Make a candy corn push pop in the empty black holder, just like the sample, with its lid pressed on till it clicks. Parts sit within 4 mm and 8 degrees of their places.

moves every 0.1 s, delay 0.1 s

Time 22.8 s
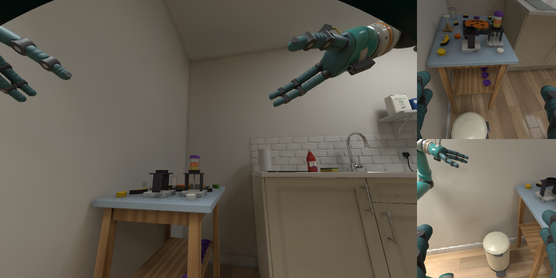C487 R539454316408532521525507597126t500425646i512574647m488574647e632492273 L417457317536548580592494462126t500575645i512426647m488426647e360491249 E499487

hold
B501499503
B504496511
B507492523
B511488535
B514485546
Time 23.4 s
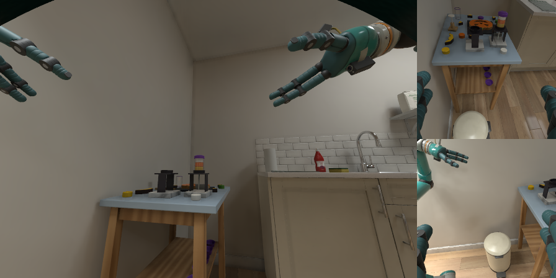C487 R539454316408532521525507597126t500425646i512574647m488574647e632492274 L417457317536547580592494462126t500575645i512426647m488426647e360491249 E499487

B517482555
B520479562
B522477568
B524476574
B525475577
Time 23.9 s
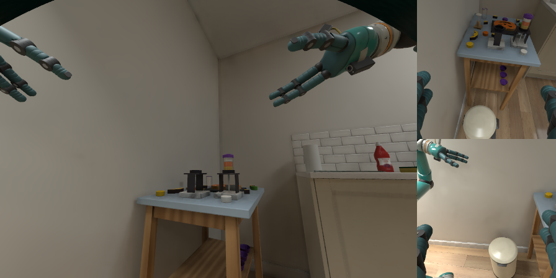C487 R539454316408532521524507597126t500425646i512574647m488574647e632492274 L417457317536547580592494462126t500575645i512426647m488426647e360491249 E499487

B526474578
B526474578
B525476576
B523477572
B521479566
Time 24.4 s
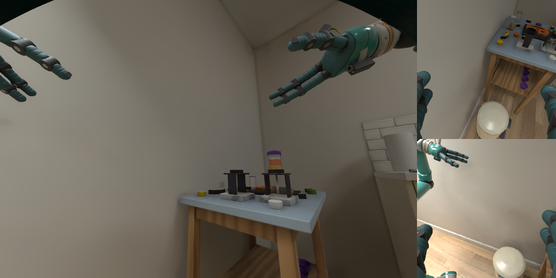C487 R539454316408532521524507597126t500425646i512574647m488574647e632492273 L417457317536547580592494462126t500575645i512426647m488426647e360491249 E499487

B518481558
B516483550
B513486540
B509490529
B505494518
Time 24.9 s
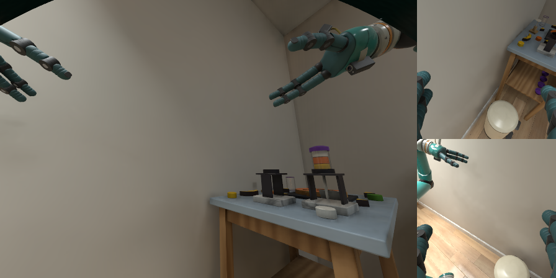C487 R539454316407532521524507597126t500425646i512574647m488574647e632492273 L417457317536548580592494462126t500575645i512426647m488426647e360491248 E499487

hold
B500499501
B499497501
B499494504
B500492506
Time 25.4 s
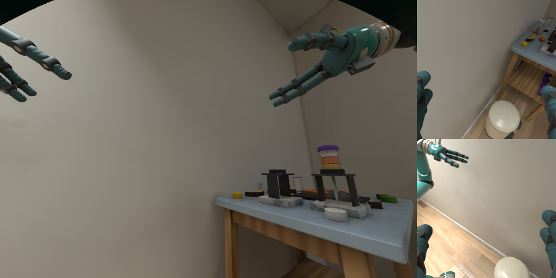C487 R539454316408532521525507597126t500425646i512574647m488574647e632492273 L417457317536547580592494462126t500575645i512426647m488426647e360491249 E499487

B500489508
B499487509
B499485511
B499483512
B499481514
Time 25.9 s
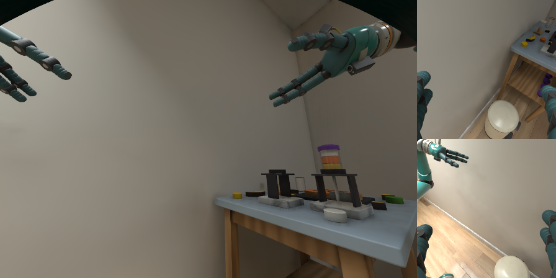C487 R539454316408532521525507597126t500425646i512574647m488574647e632492273 L417457317536547580592494462126t500575645i512426647m488426647e360491249 E499487

B499479515
B499477517
B499475518
B499474519
B498472520
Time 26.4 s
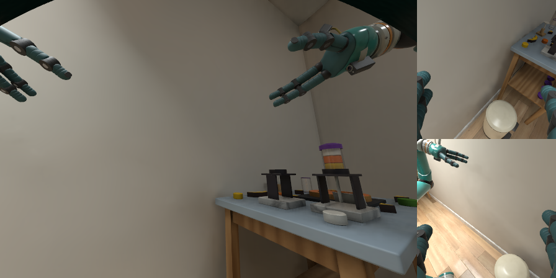C487 R539454316408532521525507597126t500425646i512574647m488574647e632492273 L417457317536547580592494462126t500575645i512426647m488426647e360491249 E499487

B498470522
B498469523
B498467524
B499466525
B499464526
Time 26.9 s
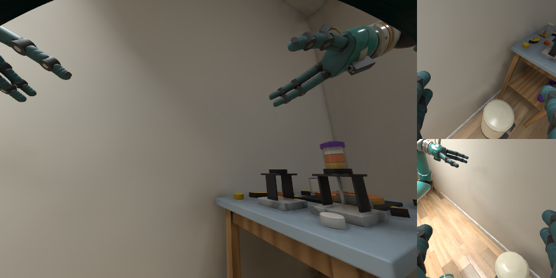C487 R539454316408532521525507597126t500425646i512574647m488574647e632492273 L417457317536547580592494462126t500575645i512426647m488426647e360491249 E499487

B498463526
B498463527
B498462527
B498461528
B498461529
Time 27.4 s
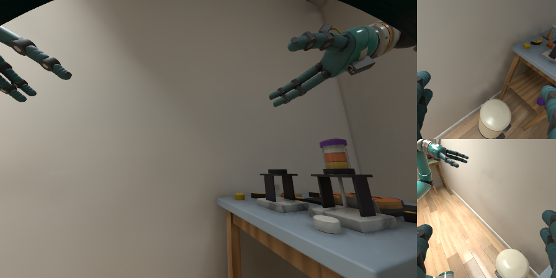C487 R539454316408532521525507597126t500425646i512574647m488574647e632492273 L417457317536547580592494462126t500575645i512426647m488426647e360491249 E499487

B498460529
B498459529
B498459529
B499460529
B499460529
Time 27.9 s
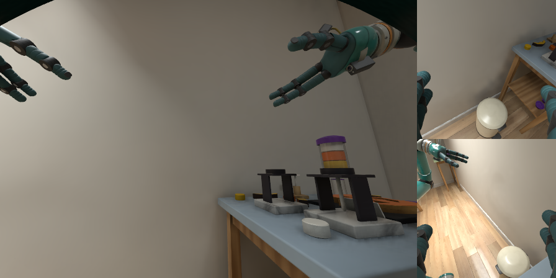C487 R539454316408532521524507597126t500425646i512574647m488574647e632492274 L417457317536547580592494462126t500575645i512426647m488426647e360491249 E499487

B498460529
B498460529
B498460529
B498461529
B498462528
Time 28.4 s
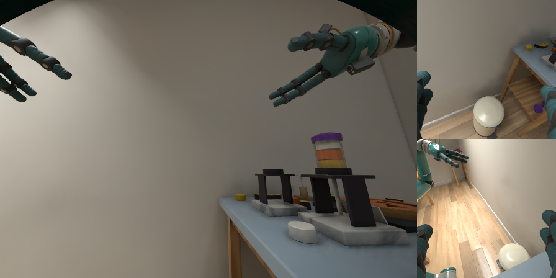C487 R539454316408532521524507597126t500425646i512574647m488574647e632492273 L417457317536547580592494462126t500575645i512426647m488426647e360491249 E499487

B498462527
B498463526
B499465526
B499466525
B498467524
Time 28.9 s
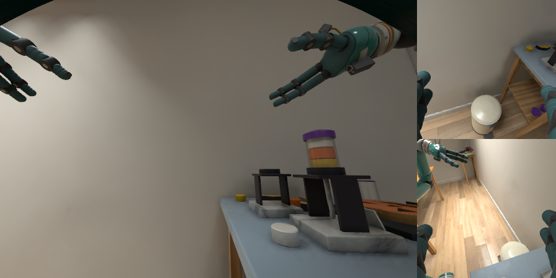C487 R539454316408532521524507597126t500425646i512574647m488574647e632492273 L417457317536547580592494462126t500575645i512426647m488426647e360491249 E499487

B498468523
B498470522
B499472520
B499473519
B499475518
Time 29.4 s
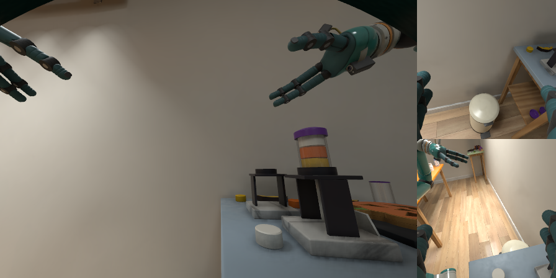C487 R539454316408532521524507597126t500425646i512574647m488574647e632492273 L417457317536547580592494462126t500575645i512426647m488426647e360491249 E499487

B498477517
B498479516
B499480514
B499482512
B499485511
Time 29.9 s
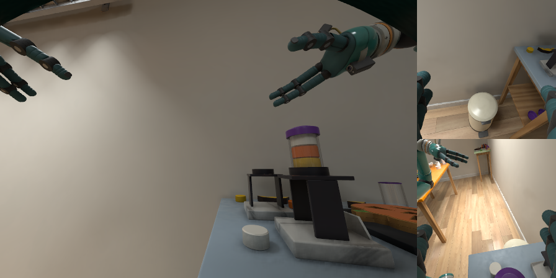C487 R539454316407532521524507597126t500425646i512574647m488574647e632492273 L417457317536547580592494462126t500575645i512426647m488426647e360491249 E499487

B499487510
B499490508
B500492506
B500494504
B500496503
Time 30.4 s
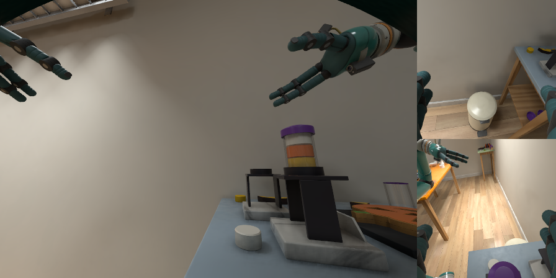C487 R539454316408532521524507597126t500425646i512574647m488574647e632492273 L417457317536548580592494462126t500575645i512426647m488426647e360491249 E499487

hold
hold
hold
R500498500 L500498500
R500491499e496497505 L500491499e501494503
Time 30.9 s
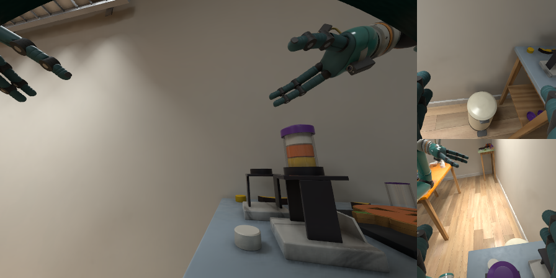C487 R539453316408532521525507597126t500425646i512574647m488574647e632492273 L417457317536548580592494462126t500575645i512426647m488426647e360491249 E499487

R500482499501500500500e493492508 L500482499501500500500e501486504
R500476499e493485508 L500476499e501479503
R500474499e494481508 L500474499e501475502
R500475500e494481507 L500475500e501476501
R500479501e494483504 L500479501e501479500
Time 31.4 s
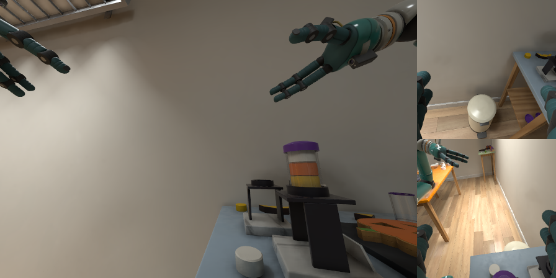C487 R539451314408531521525506597126t500425646i512574647m488574647e628494277 L417454315536547581592495462126t500575645i512426647m488426647e360490249 E499487

R500486501499500500500e495488501 L500486501e501485499
R500495502e496496501 L500495501499500500500e501494500
Re497502502 L500501501
hold
R500499500
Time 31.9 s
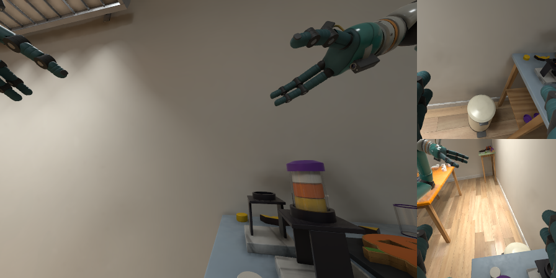C487 R539454314407532521524507597126t500425646i512574647m488574647e627498277 L417457315536548580592494462126t500575645i512426647m488426647e361493248 E499487

hold
E500566
hold
hold
hold
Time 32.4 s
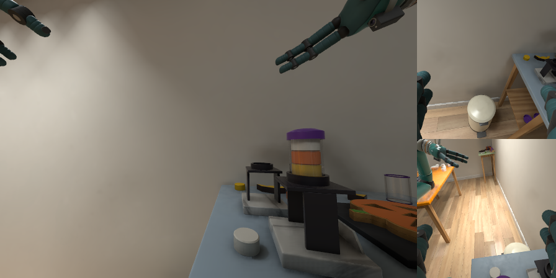C499 R539450312408532521525507597126t500425646i512574647m488574647e627494275 L417454313536548580592494462126t500575645i512426647m488426647e361489247 E499499

hold
hold
R507503502499503499500t500503500i500497500m500497500
R514507506497507498500t500512500i500489500m500489500
R519510508496510498500i500488500m500488500
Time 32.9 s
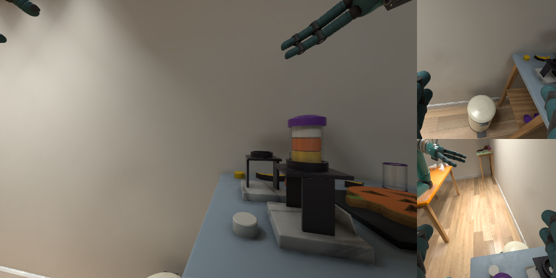C500 R542451313409533525529509595123t500429646i512569647m488569647e628494272 L417453313536548580592494462126t500575645i512426647m488426647e361489246 E499500

R523511509496512498500t500510499i500489499m500489499
R527513511496514497500t500507499i500490499m500490499
R529514513495515497500t500506500i500489500m500489500
R531516514495516497500t500506500i500488500m500488500
R533516514494516496500t500506500i500487500m500487500
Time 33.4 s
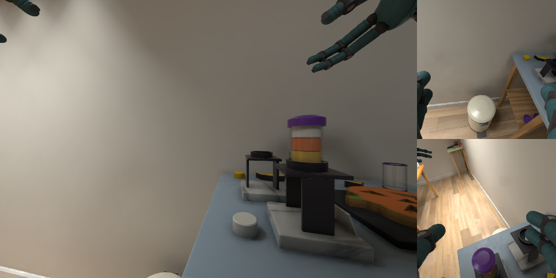C500 R557459320420540545553514583091t500443646i512551647m488551647e633497262 L417453313536548580592494462126t500575645i512426647m488426647e361489246 E499500

R533517514494516496500t500507500i500495500m500495500
R533517515494517496500t500508500i500495500m500495500
R533517515494517496500t500509500i500497500m500497500
R534517516495517496500t500503500i500499500m500499500
R535517516495517497500t500505500i500493500m500493500
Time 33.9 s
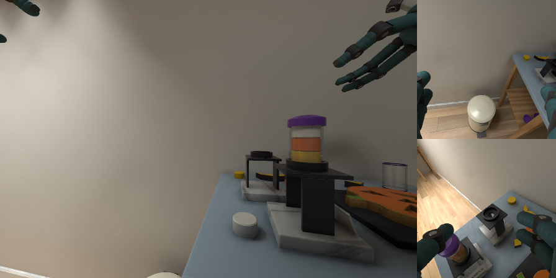C500 R575468329440551562577518561073t500453646i512543647m488543647e635498253 L417453313536548580592494462126t500575645i512426647m488426647e361489246 E499500

R535518516494517497500t500501500i500498500m500498500
R534518516494516496500t500504500i500499500m500499500
R534518516494516496500t500505500i500497500m500497500
R535518516494517496500t500502500i500501500m500501500
R535518517494517496500t500501500
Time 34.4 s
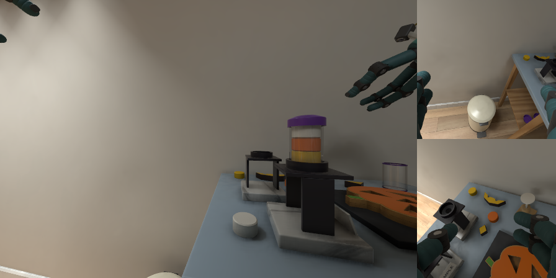C500 R595478338463561570593518532064t500458646i512539647m488539647e637496248 L417453313536548580592494462126t500575645i512426647m488426647e361489246 E499500

R536518517495517496500
R536519517495517496500
R536519518494517496500
R537519518494517497500
R537519518495517497500
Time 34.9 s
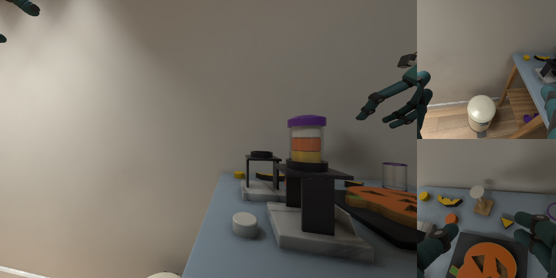C500 R615488347490570571599514500066t500458646i512541647m488541647e638491247 L417453313536548580592494462126t500575645i512426647m488426647e361489246 E499500

R537520518494516496500e500488506
R537519519494516496500e499485510
R537519519495516496500e498486512
R534518517495515497500
R531516516496514497500
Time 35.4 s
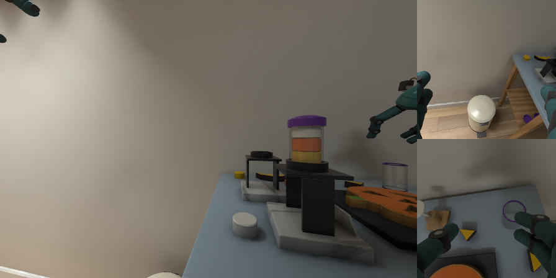C500 R636499357514577562595507470066t500458646i512541647m488541647e638483252 L417453313536548580592494462126t500575645i512426647m488426647e361489246 E499500

R528515514496512497500
R525513513496510497500
R521511511497509498500
R517509509498507498500
R510506505499504499500
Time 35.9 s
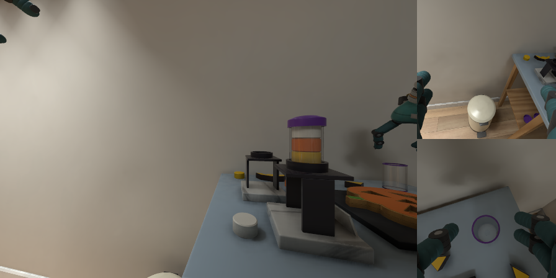C500 R649506363528580553588501452066t500458646i512541647m488541647e635483261 L417453313536548580592494462126t500575645i512426647m488426647e361489246 E499500

hold
hold
hold
R496511501t500504500i500496500m500496500
R492524502t500506500i500495500m500495500
R492533501t500503500i500497500m500497500
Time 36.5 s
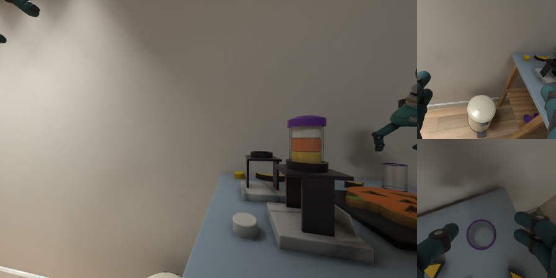C500 R649510364529580552587500451063t500459646i512540647m488540647e635485262 L417453313536548580592494462126t500575645i512426647m488426647e361489246 E499500

R496533500500500499500t500507499i500494499m500494499
R498529500t500500499i500499500m500499500
R499521500t500499500
R500511500
Ri500501500m500501500
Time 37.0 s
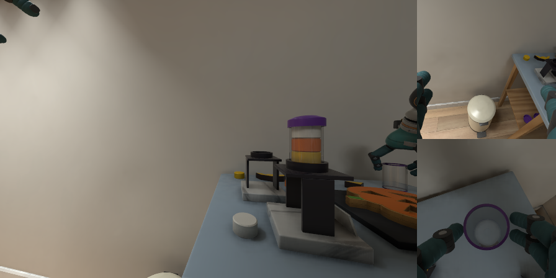C500 R647524364530580552587500451056t500463645i512536646m488536646e634490260 L417453313536548580592494462126t500575645i512426647m488426647e361489246 E499500

R500500500
hold
Rt500504500i500496500m500496500
Rt500505500i500495500m500495500
Rt500505500
Rt500505500i500495500m500495500
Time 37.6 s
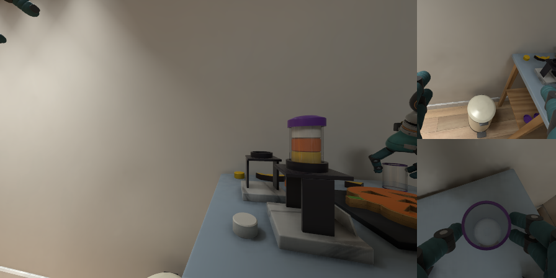C500 R647525364530580552587500451050t500466645i512533646m488533646e634490260 L417453313536548580592494462126t500575645i512426647m488426647e361489246 E499500

Rt500505500i500495500m500495500
Rt500502500i500499500m500499500
Rt500505499i500496499m500497499
Rt500507498i500495499m500496499
R500498500
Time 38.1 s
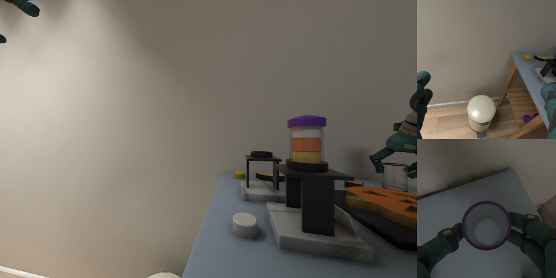C500 R647525364529580552587500451043t500469645i512530646m488530646e634490260 L417453313536548580592494462126t500575645i512426647m488426647e361489246 E499500

R498487500i500494499m500495499e500497501
R493475500499498500500e499493505
R479469499499496500500
R465469498499494500500t500506499
R457472497498493501500
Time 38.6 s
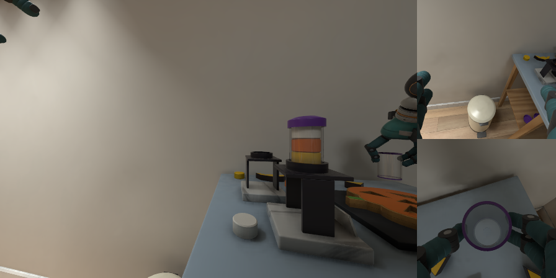C500 R639513364527581553590499456042t500470645i512530646m488529646e634486262 L417454313536548580592494462126t500575645i512426647m488426647e361489246 E499500

R454475497498492501500
R452478497498491501500
R451481496497490501500
R450482496497490501500
R450483497497489501500e489502521
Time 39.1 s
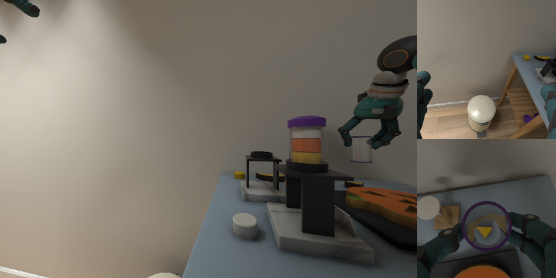C500 R612501362517583553596499472042t500470645i512530646m488529646e631483269 L417454313536548580592494462126t500575645i512426647m488426647e361489246 E499500

R450483497498489500500e487503523
R449485497498489501500
R449485497497489501500
R450486497497489501500e483493525
R449487496497489501500e484487522
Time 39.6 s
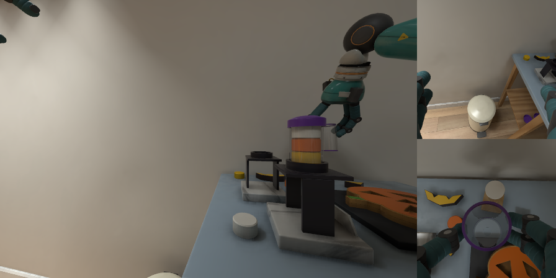C500 R585492360505586551600498492042t500470645i512530646m488529646e623482282 L417453313536548580592494462126t500575645i512426647m488426647e361489246 E499500

R449489496498490501500e484483520
R448489497498490501500e483483520
R448491496498490501500e479485522
R448493496498491501500e478486521
R449495496498492501500e475486521
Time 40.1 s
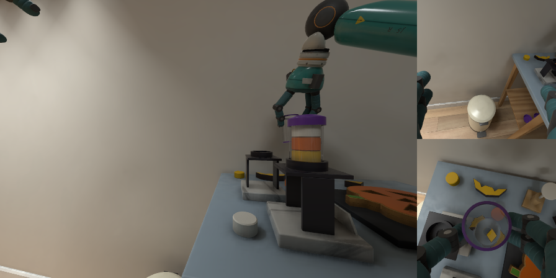C500 R556487358496588548599499510042t500470645i512530646m488529646e613473294 L417453313536548580592494462126t500575645i512426647m488426647e361488246 E499500

R454499497498493500500
R460503497499494500500
R471509498499497501500
R481511499
R491508499
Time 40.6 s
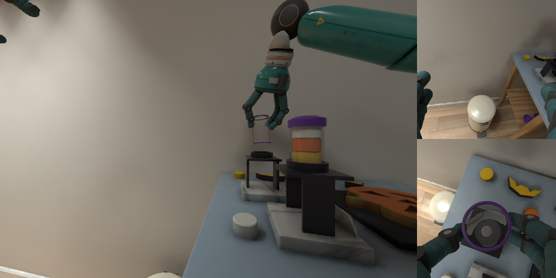C500 R538490357492589545598500518042t500470645i512530646m488529646e602473302 L417454313536548580592494462126t500575645i512426647m488426647e361489246 E499500

hold
hold
hold
R504503499
R506506497500499499500
R505507497
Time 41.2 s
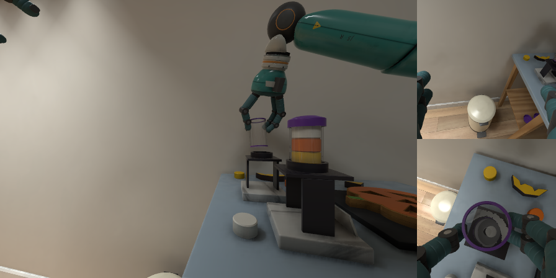C500 R538492356492589545598500518042t500470645i512530646m488529646e603475301 L417453313536548580592494462126t500575645i512426647m488426647e361489246 E499500

R502506499
R500504502
R499503505
R499503504501500500500
R500503501503500500500
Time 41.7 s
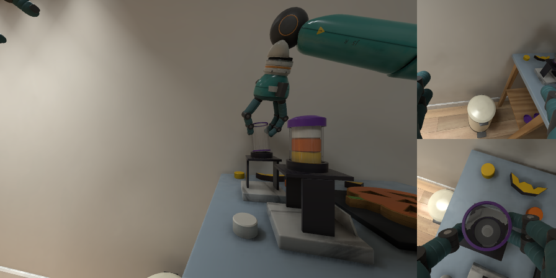C500 R538494357492589545598499519042t500470645i512530646m488529646e603476301 L417453313536548580592494462126t500575645i512426647m488426647e361489246 E499500

R501504497505501501500
R501505494507500502500
R501506493509500502500
R502507493509500502500
R501505495506500501500
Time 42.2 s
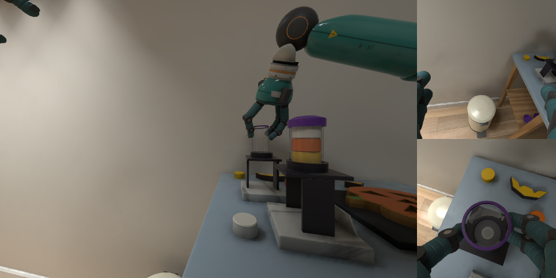C500 R539497355490582556598499518042t500470645i512530646m488529646e609479297 L417453313536548580592494462126t500575645i512426647m488426647e361489246 E499500

hold
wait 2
Rt500503500i500497500m500498500
Rt500501500i500499500m500499500
Rt500499500i500502500m500502500
Rt500497500i500503500m500503500
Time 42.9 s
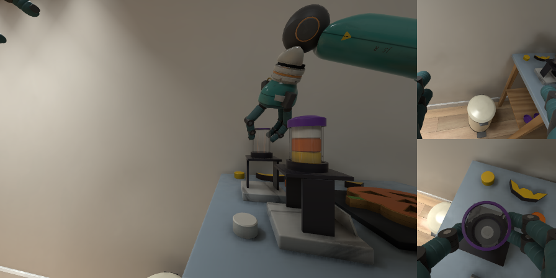C500 R539498354490580559598499518044t500469645i512530647m488530646e610479296 L417453313536548580592494462126t500575645i512426647m488426647e361489246 E499500

Rt500496500i500504500m500504500
Rt500494500i500506500m500506500
hold
Rm500504500
hold
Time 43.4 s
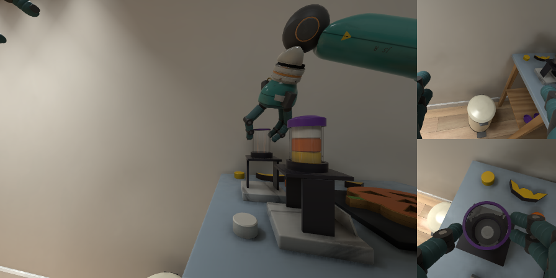C500 R539497354490580559598499518058t500462645i512537647m488537646e610479296 L417453313536548580592494462126t500575645i512426647m488426647e361489246 E499500

Rt500499500
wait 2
R500486500
R500471500500501500500
R500457501500502499500
R504453503500503498500
R519463509500503498500
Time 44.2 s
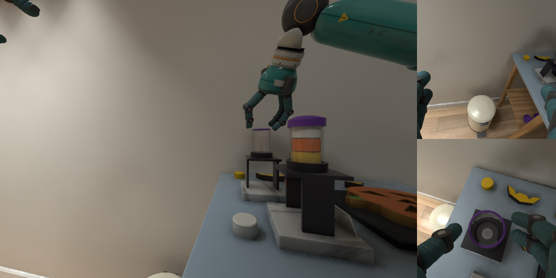C500 R539484354492580559599498517058t500462645i512537647m488537646e606471299 L417453313536548580592494462126t500575645i512426647m488426647e361489246 E499500

R536479517500503498500
R546494522500504498500
R548505523500504498500
R548513523500504497500
R547516523500504497500
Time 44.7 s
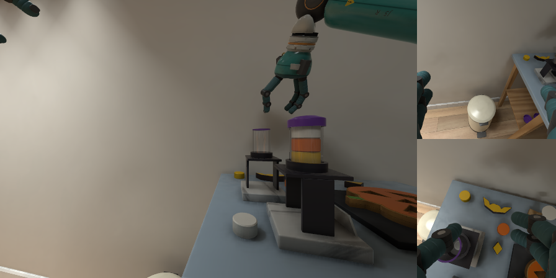C500 R560478364498581559599494510058t500462645i512537647m488537646e614469292 L417453313536548580592494462126t500575645i512426647m488426647e361489246 E499500

R547519522500504498500
R546521521500504498500
R545524521501503497500
R542526520501503497500
R538528518500503498500
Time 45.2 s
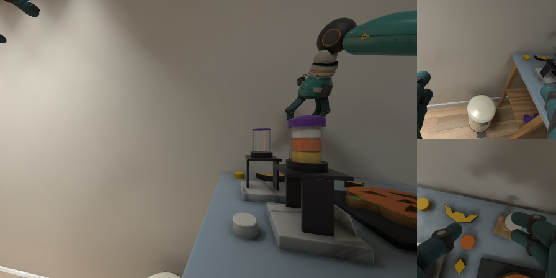C500 R585489376506581559599490504058t500462645i512537647m488537646e621473285 L417453313536548580592494462126t500575645i512426647m488426647e361489246 E499500

R533529515500503499500
R523528511
R513524506
R505514502
R501505500
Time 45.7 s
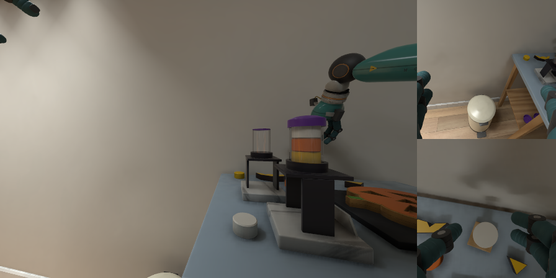C500 R598503382509581558599489501058t500462645i512537647m488537646e623477283 L417453313536548580592494462126t500575645i512426647m488426647e361489246 E499500

hold
hold
R500511500500500499500t500504500i500496500m500497500
R499522500t500503500i500498500m500498500
R499524499t500503500i500497500m500497500
